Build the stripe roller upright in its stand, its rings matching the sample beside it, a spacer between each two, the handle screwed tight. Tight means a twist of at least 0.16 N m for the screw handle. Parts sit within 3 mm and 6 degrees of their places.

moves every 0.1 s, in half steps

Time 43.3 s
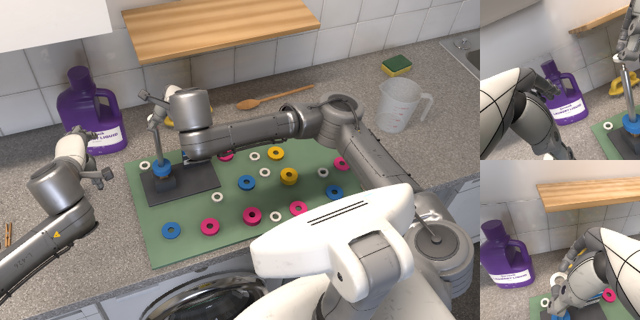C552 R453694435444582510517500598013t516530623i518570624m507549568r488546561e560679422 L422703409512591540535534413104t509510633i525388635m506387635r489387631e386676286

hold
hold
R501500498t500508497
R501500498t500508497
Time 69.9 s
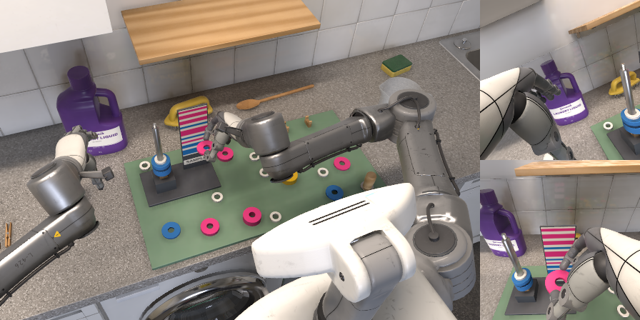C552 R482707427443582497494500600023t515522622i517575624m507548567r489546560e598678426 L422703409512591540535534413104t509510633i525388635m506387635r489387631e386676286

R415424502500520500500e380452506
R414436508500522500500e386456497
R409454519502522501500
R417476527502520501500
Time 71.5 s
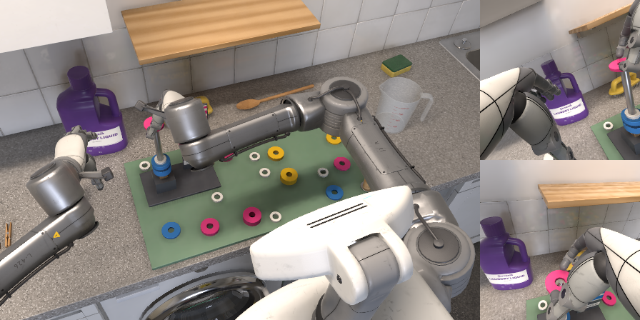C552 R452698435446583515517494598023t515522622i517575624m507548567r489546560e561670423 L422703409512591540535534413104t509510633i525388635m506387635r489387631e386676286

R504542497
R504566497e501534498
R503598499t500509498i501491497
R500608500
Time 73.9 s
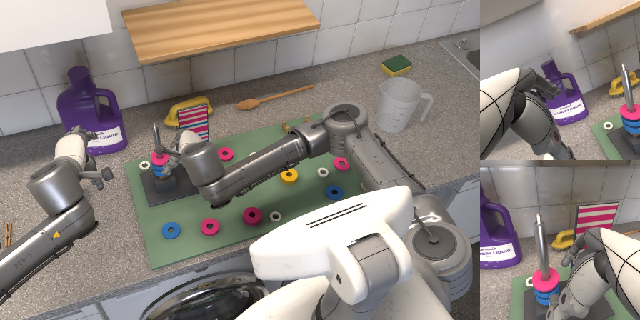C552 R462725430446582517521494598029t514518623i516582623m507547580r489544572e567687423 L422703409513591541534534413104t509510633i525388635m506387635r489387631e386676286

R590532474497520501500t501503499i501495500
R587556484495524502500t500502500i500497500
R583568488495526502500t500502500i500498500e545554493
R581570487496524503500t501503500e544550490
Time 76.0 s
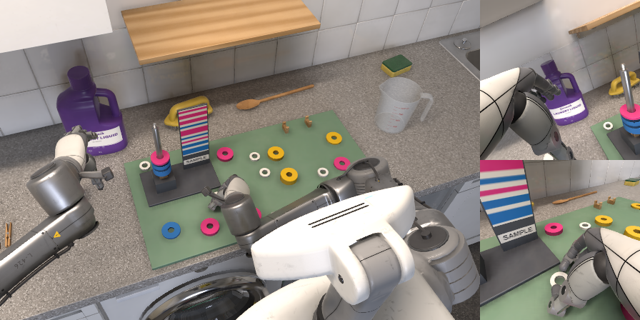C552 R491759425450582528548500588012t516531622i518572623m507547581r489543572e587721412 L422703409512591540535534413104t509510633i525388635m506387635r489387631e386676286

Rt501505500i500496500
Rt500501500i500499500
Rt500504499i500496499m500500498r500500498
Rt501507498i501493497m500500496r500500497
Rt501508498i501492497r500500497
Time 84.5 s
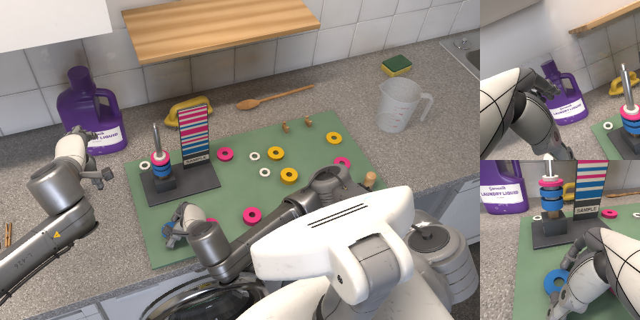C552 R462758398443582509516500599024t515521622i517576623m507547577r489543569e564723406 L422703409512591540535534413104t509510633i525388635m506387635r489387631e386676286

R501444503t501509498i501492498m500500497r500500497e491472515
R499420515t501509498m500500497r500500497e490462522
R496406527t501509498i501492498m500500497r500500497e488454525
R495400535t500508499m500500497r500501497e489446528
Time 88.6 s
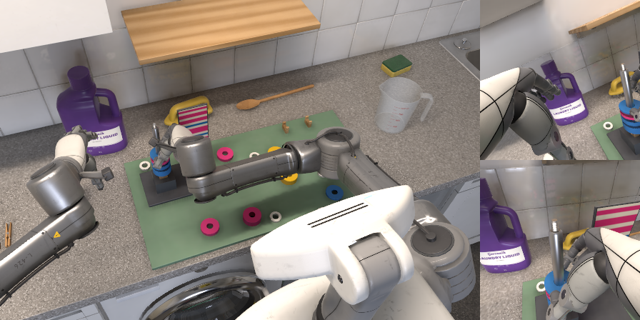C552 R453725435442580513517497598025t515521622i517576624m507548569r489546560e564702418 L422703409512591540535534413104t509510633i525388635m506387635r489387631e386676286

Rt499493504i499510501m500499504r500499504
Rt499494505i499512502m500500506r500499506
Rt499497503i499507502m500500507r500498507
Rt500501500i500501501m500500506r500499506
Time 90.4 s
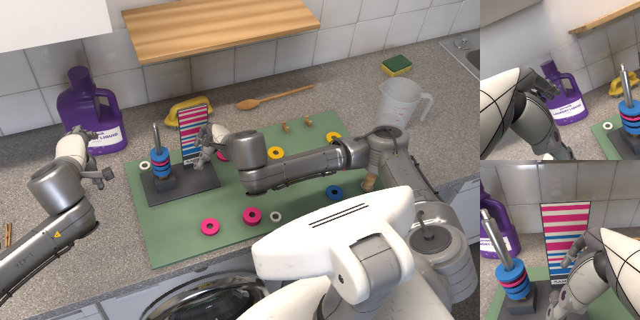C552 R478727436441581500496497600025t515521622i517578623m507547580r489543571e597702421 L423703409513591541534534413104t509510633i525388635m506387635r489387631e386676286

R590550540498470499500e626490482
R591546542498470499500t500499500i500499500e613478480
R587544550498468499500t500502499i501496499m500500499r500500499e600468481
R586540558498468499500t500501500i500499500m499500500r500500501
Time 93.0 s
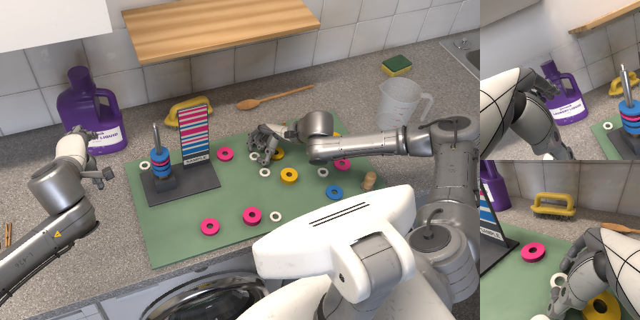C552 R517759463451582470448500586018t516527622i518575623m507547581r489543572e629688416 L423703409512591540535534413104t509510633i525388635m506387635r489387631e386676286

Rt501505500i500496500
Rt501505500i500496500
Rt501505500i501495500
Rt500502499i500498499r500500499
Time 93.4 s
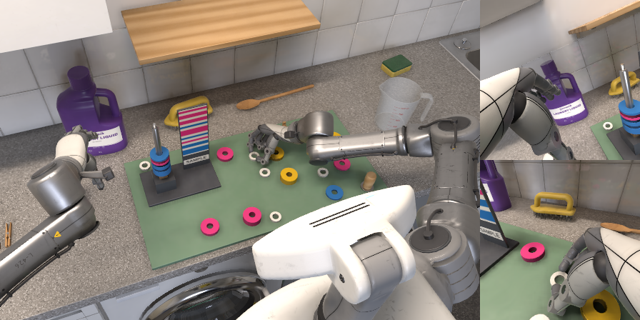C552 R517759463451582470448500586012t516531623i518571624m507547581r489543572e629688416 L423703409512591540534534413104t509510633i525388635m506387635r489387631e386676286

Rt501505498i501495498m500500498r500500498
Rt501508497i501493496m500500496r500500497
Rt501508498i501492497r500500497
R500484496t501509498m500500497r500500497
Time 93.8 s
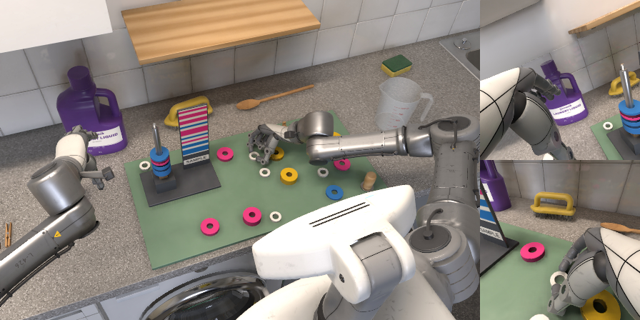C552 R517759463451582470448500586012t516531622i518571623m507547577r489544569e629688416 L423703409512591540535534413104t509510633i525388635m506387635r489387631e386676286

R500458496t501509497m500500497r500500497
R490438480500504500500t501509497m500500497r500500497
R470432455500512500500t501508497m500500497r500500497
R454430439500518500500t501508498m500500497r500501497
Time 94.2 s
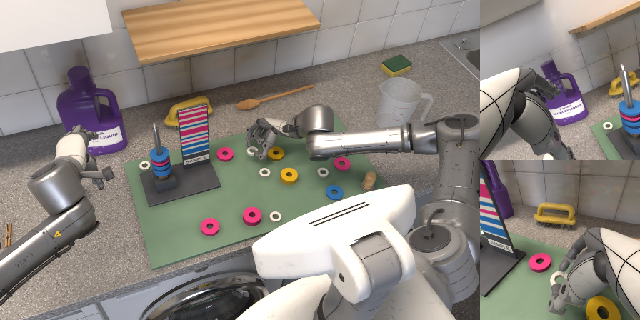C552 R514749459450582472452500588012t517531622i518571624m507547573r489544565e631687415 L423703409512591540534534413104t509510633i525388635m506387635r489387631e386676286

R445428434500522500500
R439428436500522500500t501508498m500500497r500501497e468516512
R439428442500522500500e453506520
R436424448499522502500t501508498m500501497r500501498e440500525
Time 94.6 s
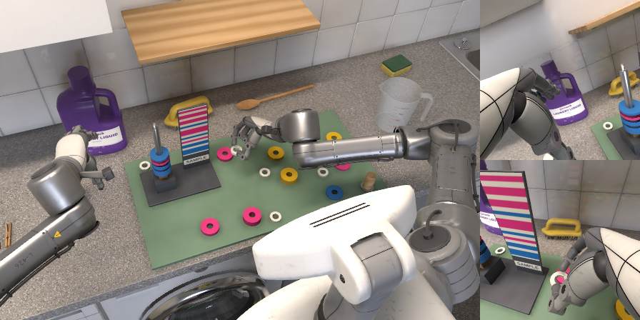C552 R502733446446582481467500594012t516531622i518571624m507547570r489545561e626690417 L423703409512591540535534413104t509510633i525388635m506387635r489387631e386676286

R434422452500522500500e429494529
R434418458500522500500e415484531
R433418464500522500500e404476530
R430418470500522500500e397470527
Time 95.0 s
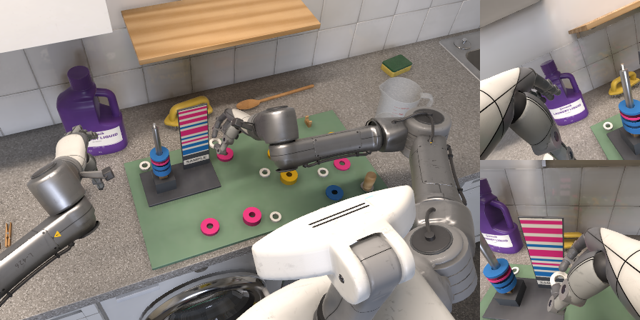C552 R489719439443582489482500598012t516531623i518571624m507548568r489546561e609688423 L423703409512591540535534413104t509510633i525388635m506387635r489387631e386676286

R430418474501522498500e388460522
R430416480501522498500e390454517
R431416483500522500500e387450509
R425426487500522500500e383456500
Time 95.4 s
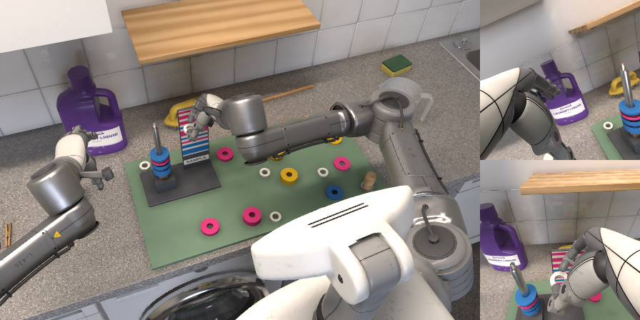C552 R474702435442582499498500600012t516531623i518571624m507548568r489546561e587678426 L422703409512591540535534413104t509510633i525388635m506387635r489387631e386676286

R416450491501524498500e376466491
R418476497501522498500e384480483
R429496500502516501500e409492482
R455506501502510501500e447498486
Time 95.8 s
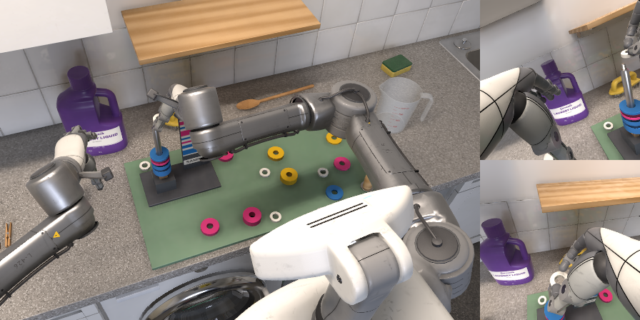C552 R455693434444582508515500599012t516531623i518571624m507548568r489546561e564673424 L422703409512591540535534413104t509510633i525388635m506387635r489387631e386676286

hold
Rt500507498r500501499
Rt500505498i501495498r500501500
Rt500504499i501496499m500500502r500500501
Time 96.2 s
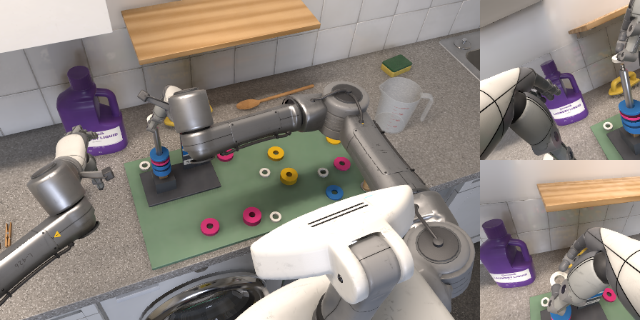C552 R453694435444582510517500599012t516531623i518571624m507548568r489546560e562673423 L423703409512591540534534413104t509510633i525388635m506387635r489387631e386676286

Rm500499503r500499503
Rt500504499
Rm500500502r500499502
R504498500
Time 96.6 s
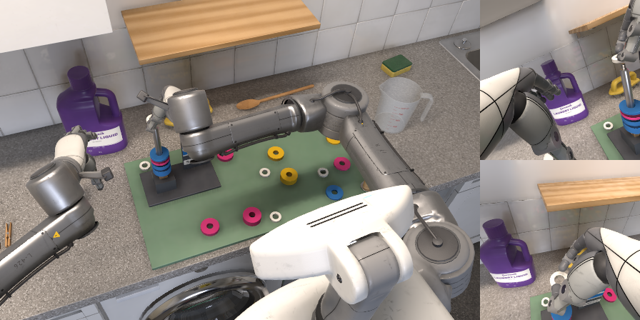C552 R452694435444582510517500599012t516531623i518571624m507548571r489545563e562673423 L422703409512591540535534413104t509510633i525388635m506387635r489387631e386676286

hold
hold
hold
R504516495499500502500
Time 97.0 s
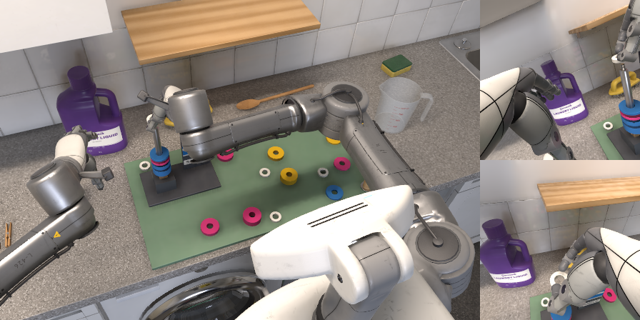C552 R453694435444582510517500599012t516531623i518571624m507548572r489545563e562673423 L422703409512591540535534413104t509510633i525388635m506387635r489387631e386676286

R503534493
R504552495
R503562499
R503582499e503548495
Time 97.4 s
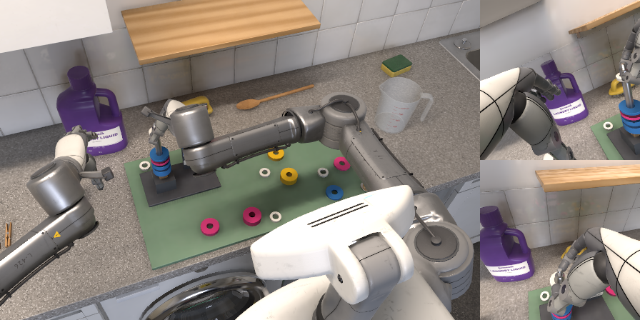C552 R453704434443582510517500599012t516531623i518571624m507548572r489545563e562680423 L422703409512591540535534413104t509510633i525388635m506387635r489387631e386676286

R503594499t500503499i500497499e503552493
R505584498t500501500i500499500e508550493
R505562498t500499500i500501500e503538493
R504534497
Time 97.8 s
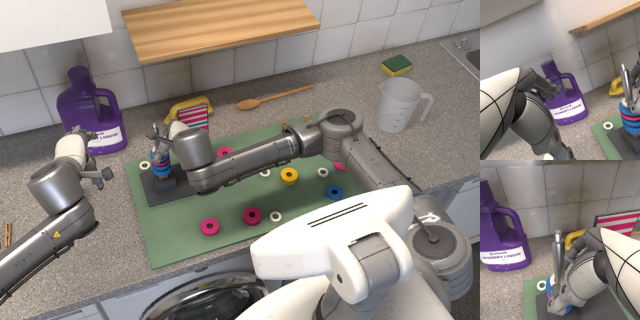C552 R453722434443582510517500599012t516531623i518571624m507548572r489545563e564690421 L422703409512591540535534413104t509510633i525388635m506387635r489387631e386676286

R503512499t500498500i500502500
Rt499496500i499504500m500499503r500499503
Rt499493500i499506500m500499506r500499505
Rm500500506r500499506
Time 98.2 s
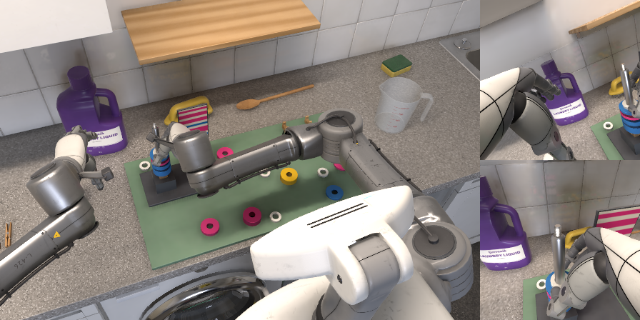C552 R453724434443582510517500599020t516526623i517577624m507547576r489544567e564691421 L422703409512591540535534413104t509510633i525388635m506387635r489387631e386676286

Rm500500505
Rr500500503
hold
R504496497
R505496498
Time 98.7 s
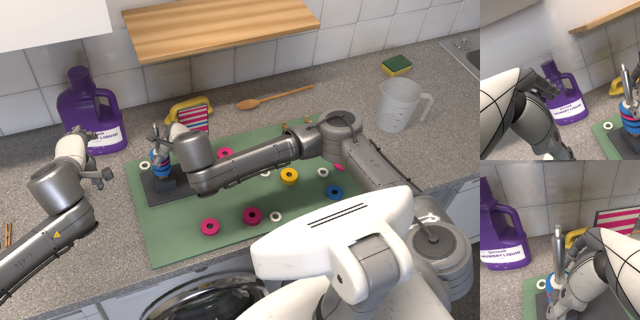C552 R453723434443582510517500599023t515523623i517578624m507547580r489544571e564691421 L422703409512591540535534413104t509510633i525388635m506387635r489387631e386676286

hold
hold
hold
R522482491
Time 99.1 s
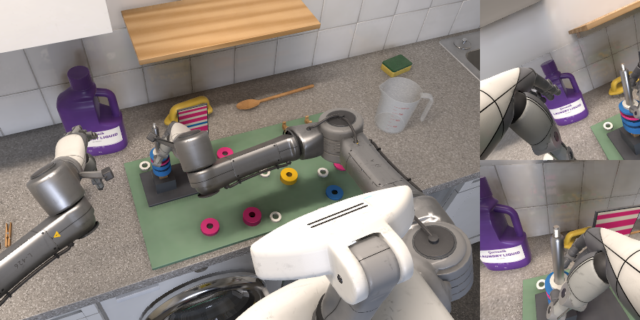C552 R453723434443582510517500599023t515523623i517578624m507547580r489544571e564691421 L422703409512591540535534413104t509510633i525388635m506387635r489387631e386676286

R546466482500498500500t500499499i500501499
R574470473500492500500t499495499i499504499e565486517
R591488466500482500500t498492503i499508503
R598514464498472499500t498492505i499508505
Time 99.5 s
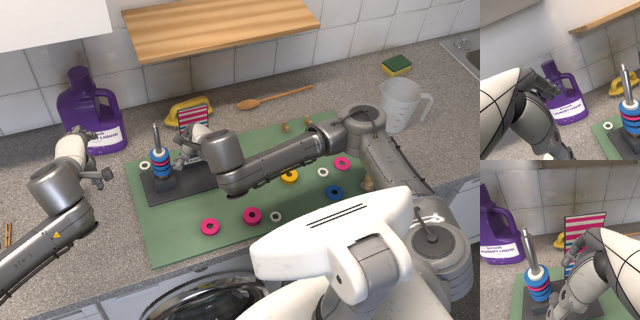C552 R469719428442581505508500600032t514517624i516584626m507547580r489544571e577689424 L423703409513591541534534413104t509510633i525388635m506387635r489387631e386676286

R596536465498466499500
R594546465500464500500e630518492
R595548463500464500500e627508484
R595548463498464499500
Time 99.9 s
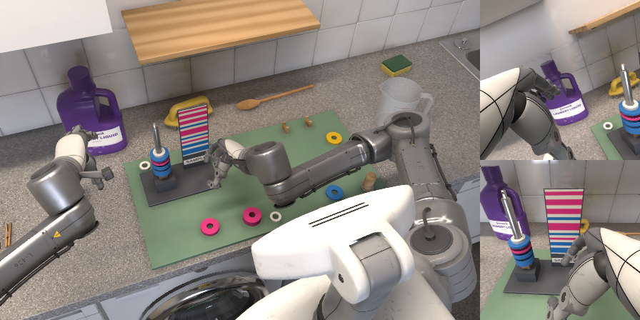C552 R485727421443582493486499599037t513514627i516588628m507547580r489544571e603692423 L422703409513591540534534413104t509510633i525388635m506387635r489387631e386676286

R595550463498464499500
R594548465498464499500
R593550466500462500500
R586558467500466500500
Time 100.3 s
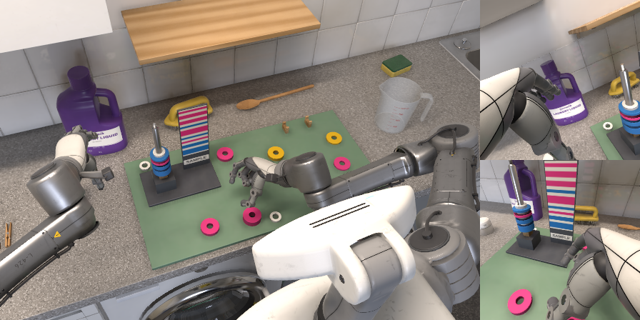C552 R505737413447582478461499592037t513514627i516588628m507547580r489544571e629693414 L423703409513591541534534413104t509510633i525388635m506387635r489387631e386676286

R574566470497470501500e582496457
R549564481497480501500e548506469
R524556491
R506534496
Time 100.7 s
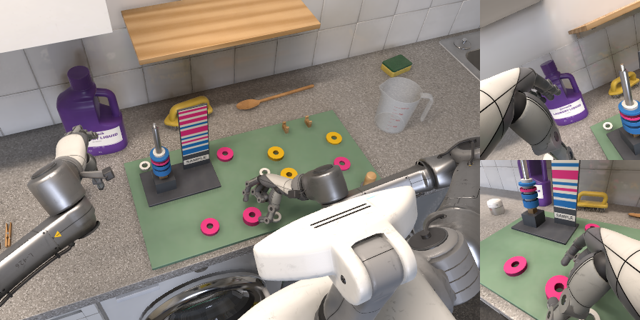C552 R515751409451582470448500586037t513514627i516588628m507547580r489544571e641695407 L423703409512591540535534413104t509510633i525388635m506387635r489387631e386676286

R502512496
hold
hold
R500510500
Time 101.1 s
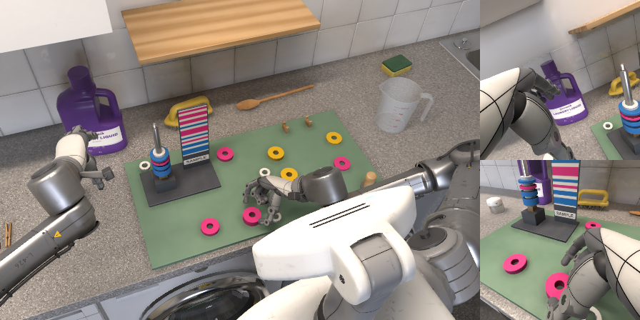C552 R515752408451582470448500586037t513514627i516588628m507547580r489544571e641696407 L423703409512591540534534413104t509510633i525388635m506387635r489387631e386676286

R500522500
R500526500
R501524498t500502498i500498498
R501514498t501505495i500495495
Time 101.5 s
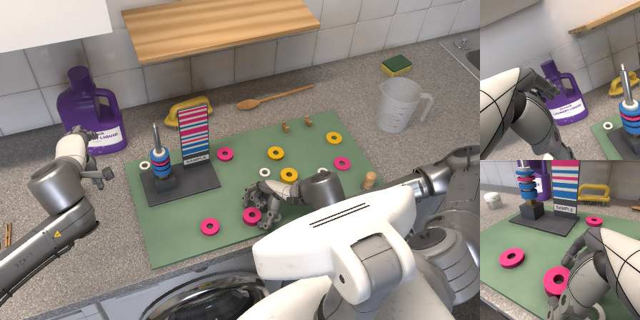C552 R515758409451582470448500586035t514515626i516586627m507547580r489544571e640700406 L423703409512591540535534413104t509510633i525388635m506387635r489387631e386676286

R501506498
R501502498i501495497
R501502498t500501499i500495499
hold
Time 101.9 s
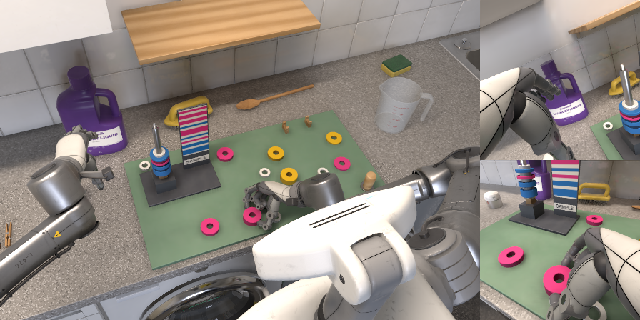C552 R515758409451582470448500586030t514518622i517581623m507547580r489544571e640701405 L423703409512591540534534413104t509510633i525388635m506387635r489387631e386676286

R501500498t499500504i500499500
Rt500504503i501497499m500500498r500500498
Rt500508502i501494499m500500496r500500497
Rt500508500r500500497
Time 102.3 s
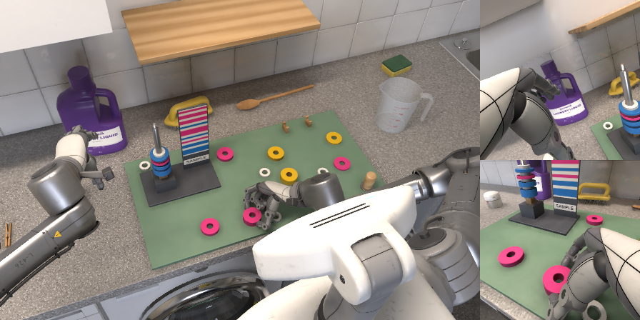C552 R515758409451582470448500586028t514519625i517580623m507547578r489544569e640701405 L423703409512591540534534413104t509510633i525388635m506387635r489387631e386676286

Rt501508498i501493499m500500497r500500497
R501496498t501508497m500500497r500500497
R498474499t501508497m500500497r500500497
R493448501502502501500t500507497i500493498m500500497r500501497
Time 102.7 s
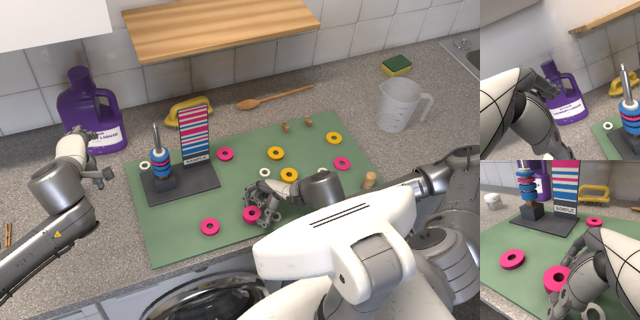C552 R515755409450582470448500586026t515521623i517579623m507547573r489544565e640700406 L423703409512591540535534413104t509510633i525388635m506387635r489387631e386676286

R478430505500508500500t500507498m500500497r500501497e476462528
R460422510501514498500e453464540
R444420516501518498500t500508498i501491499m500500497r500501497e435472545
R436420519500522500500e424478544
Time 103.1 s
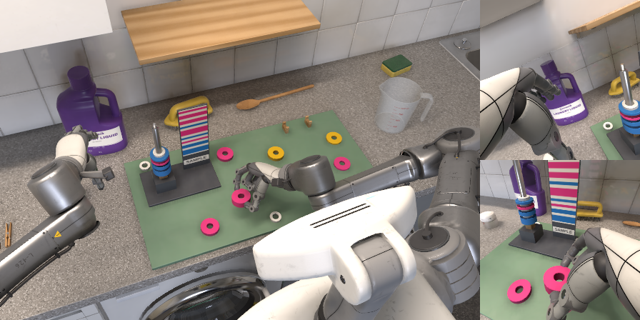C552 R505739412448582476458500591025t515521623i517578624m507547570r489545562e632693413 L423703409512591540535534413104t509510633i525388635m506387635r489387631e386676286

R435420520500524500500e418476543
R436418519502524501500t500508498m500501499r500501499e411474540
R436420519503522499500e410468537
R434418518501522498500e401462533
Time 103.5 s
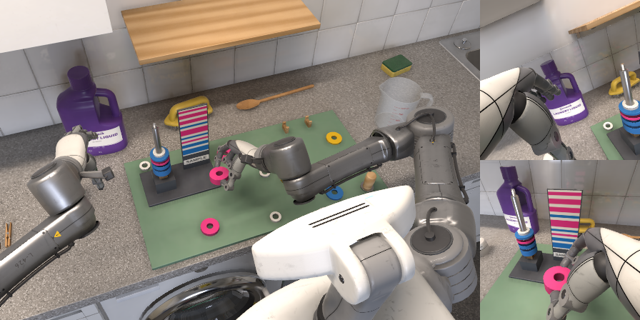C552 R493724417445582484472500596025t515521622i517578624m507548568r489546560e614688421 L423703409512591540535534413104t509510633i525388635m506387635r489387631e386676286

R433420520500524500500e403458527
R433420520502524501500e406454522
R436420519502524501500
R436420519500522500500
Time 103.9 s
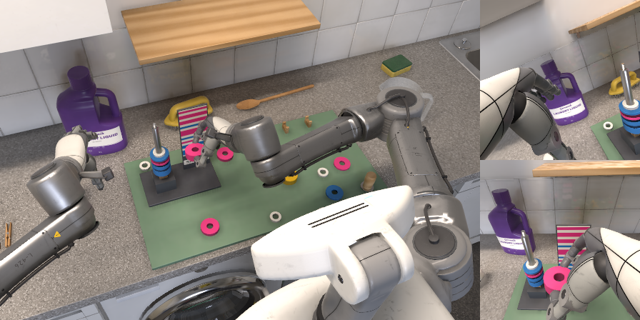C552 R478708422443582493489500599025t515522622i517578624m507548568r489546560e594678426 L422703409512591540535534413104t509510633i525388635m506387635r489387631e386676286

R435420520500522500500
R434424522503524499500
R428442530503526499500
R425464538502524501500e408468488
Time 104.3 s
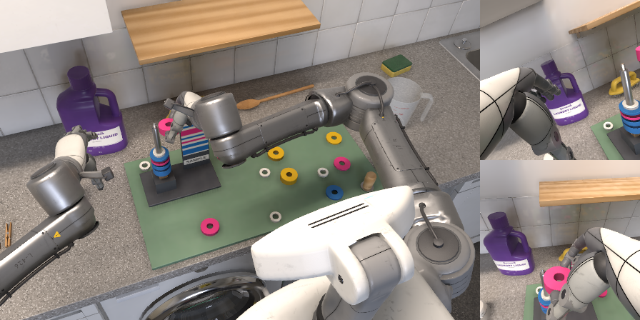C552 R461692429443582504508500600025t515522622i517578624m507548568r489546560e574669426 L422703409512591540535534413104t509510633i525388635m506387635r489387631e386676286

R437488539502520501500
R458502533502514501500
R482506520501508503500
hold
